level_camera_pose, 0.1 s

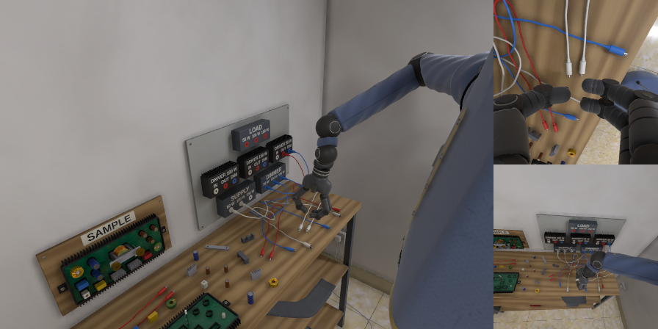R 208 660 986, -21 98 4, 86 20 -47, 14, tips 0 -19 158, 15 17 160, -15 17 160. Base. Camera 750, -2 40 92, 100 6 0
R552665497479598504586520453014t500500500i500500500m500500500 B500500500

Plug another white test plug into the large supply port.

R552666497479598504586520452014i500501500
